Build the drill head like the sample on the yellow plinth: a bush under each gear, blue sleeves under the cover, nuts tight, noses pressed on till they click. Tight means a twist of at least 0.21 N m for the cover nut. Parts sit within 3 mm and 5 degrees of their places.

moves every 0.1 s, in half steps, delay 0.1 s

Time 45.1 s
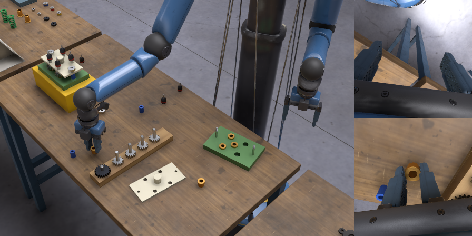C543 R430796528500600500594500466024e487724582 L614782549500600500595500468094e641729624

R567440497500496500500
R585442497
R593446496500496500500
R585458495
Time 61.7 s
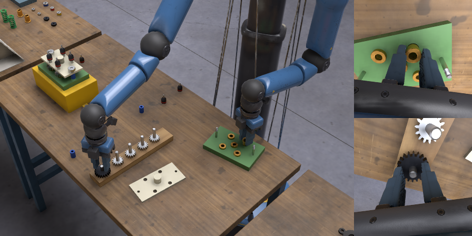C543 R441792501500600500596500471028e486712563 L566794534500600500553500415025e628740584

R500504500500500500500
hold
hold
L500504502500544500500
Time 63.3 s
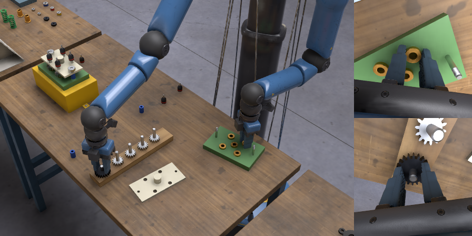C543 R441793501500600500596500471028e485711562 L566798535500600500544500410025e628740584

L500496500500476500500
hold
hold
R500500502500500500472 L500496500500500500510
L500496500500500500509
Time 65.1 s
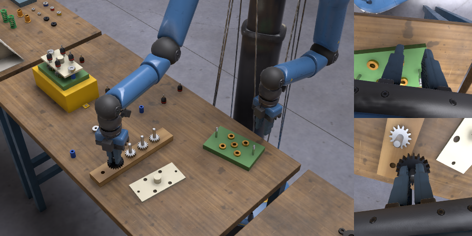C543 R456781500500600500596500471011e495720568 L583784539500600500562500422031e638739593

R602500521500498498500 L578476525500484498500
R602500525 L568484522500488498500
R602500527 L549494515500490498500
R600500527502498500500 L531504509
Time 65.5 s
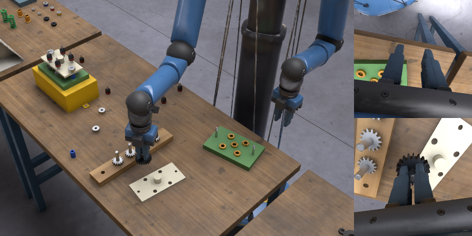C543 R481781506500600500596500472011e510731580 L600779545500600500571500430031e645734609

R599500529 L516506504500498500500
R599500531
R599500533
R599498535500498498500
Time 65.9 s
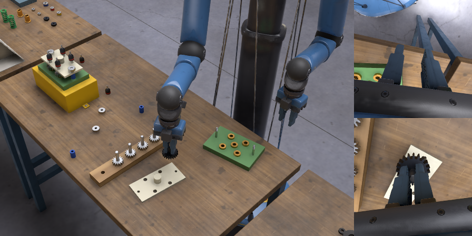C543 R501781512500600500596500473011e517735587 L602780545500600500572500431031e645733611

R599498535
R599500537500498500500
R599500537
R599500537500498498500
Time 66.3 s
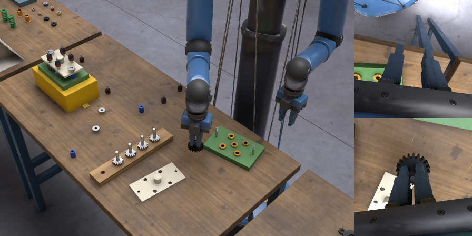C543 R522781520499600500597501475011e523738597 L602780545500600500572500431031e645733611

R599498537
R596500539
R591502536
R583506531500498498500
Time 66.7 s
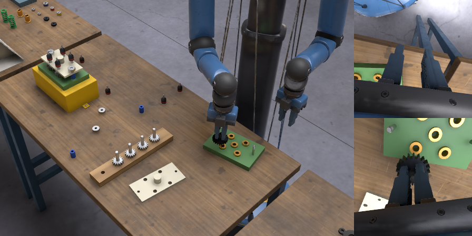C543 R546781529500600500597500475011e527739605 L602780545500600500572500431031e645733611

R560512523
R537516514
R515510506500500500500
R504502500
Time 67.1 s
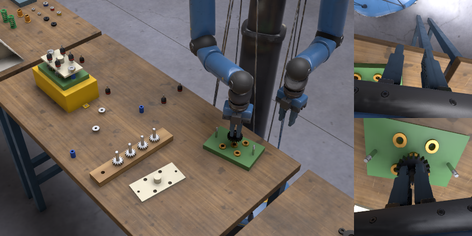C543 R555784533500600500597500476011e528739606 L602780545500600500572500431031e645733611

hold
R500498500
R500500500
R500508500
R498518500500498500500
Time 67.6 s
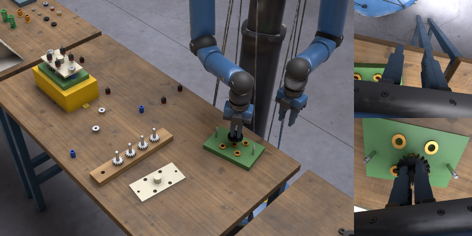C543 R555785533500600500597500476011e528739607 L602780545500600500572500431031e645733611

R498520500
R500514500
R500506500
hold
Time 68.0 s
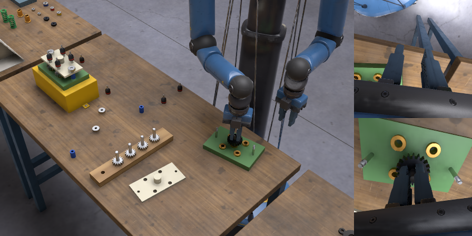C543 R555788533500600500597500477011e528739607 L602780545500600500572500431031e645733611

hold
R500508500
R500516500
R500518500
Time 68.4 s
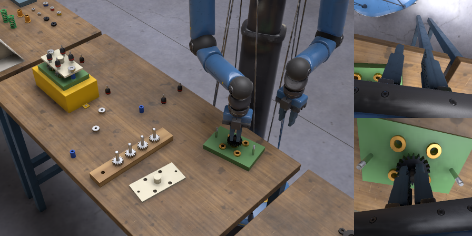C543 R555790533500600500597500477011e528740607 L602780545500600500572500431031e645733611

R500514500
R500508500
hold
hold
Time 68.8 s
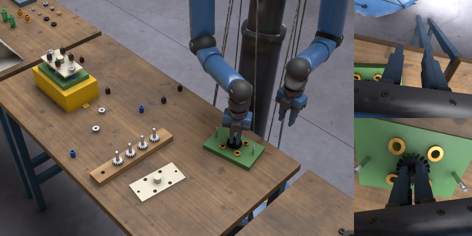C543 R555793533500600500597500477011e528740607 L602780545500600500572500431031e645733611

R500500500500500500510
R500500500500500500508
hold
hold
hold
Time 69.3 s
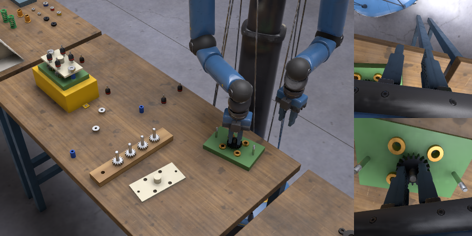C543 R555793533500600500597500477019e528740607 L602780545500600500572500431031e645733611

hold
R500488502
R498468502
R490454501500500500509
R474450501
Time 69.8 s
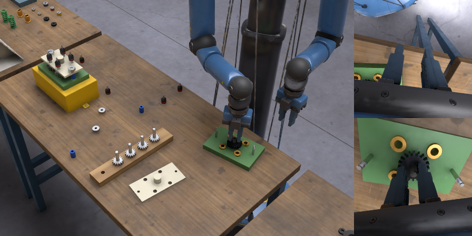C543 R555788533500600500597500477019e528740608 L602780545500600500572500431031e645733611

R449458504500502500500
R425474508
R409486508
R400492509500502500500
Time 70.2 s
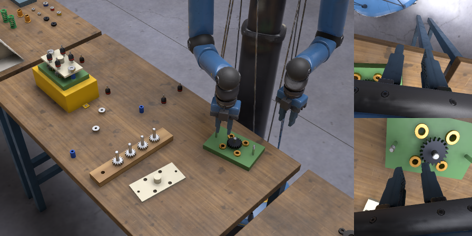C543 R542780534501600500597499476028e526740610 L602780545500600500572500431031e645733611

R398492509
R398492509500502502500
R398492509
R398494509502502502500
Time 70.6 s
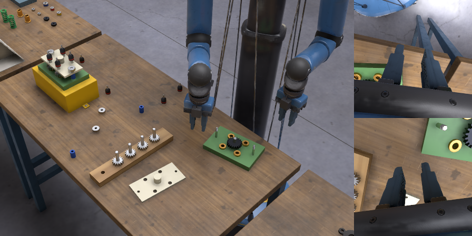C543 R520778536501600500597499475028e524740613 L602780545500600500572500431031e645733611

R398494509502504502500
R398492509
R402494509500502502500
R409498508
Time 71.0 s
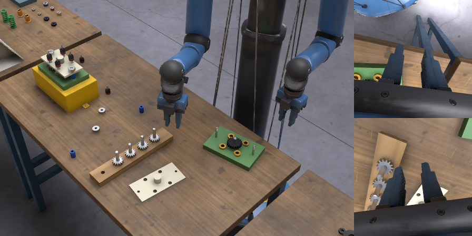C543 R498777538501600500596499473028e522740611 L602780545500600500572500431031e645733611

R425504506
R449510502500502502500
R474512501
R490506501
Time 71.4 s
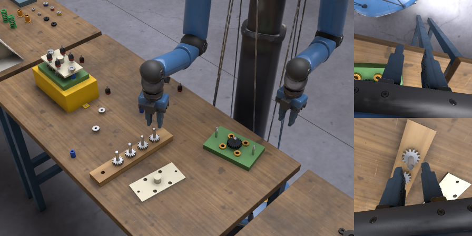C543 R484778539501600500596499472028e519740608 L602780545500600500572500431031e645733611

hold
hold
R502514500
R502530498
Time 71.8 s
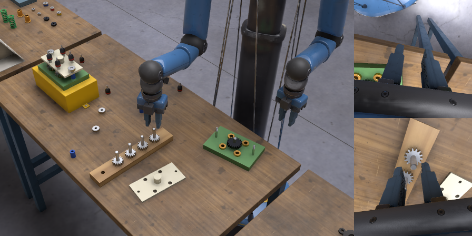C543 R483779539500600500596500472028e519740608 L602780545500600500572500431031e645733611

R500542500
R500546500
R500540500
R502528500
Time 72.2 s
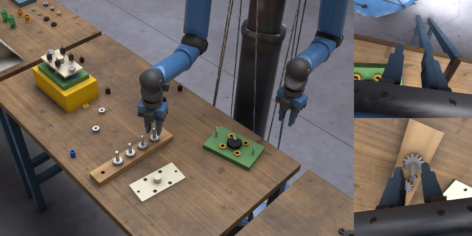C543 R483789539500600500596500472028e520740609 L602780545500600500572500431031e645733611

R502514502
hold
hold
R500498500500500500472
hold
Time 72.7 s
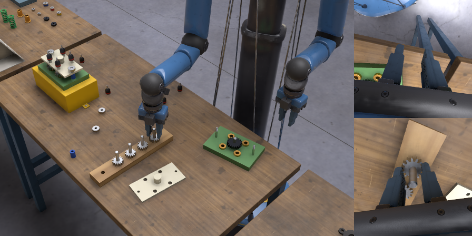C543 R483791540500600500596500472028e520740610 L602780545500600500572500431031e645733611

hold
hold
hold
hold
hold
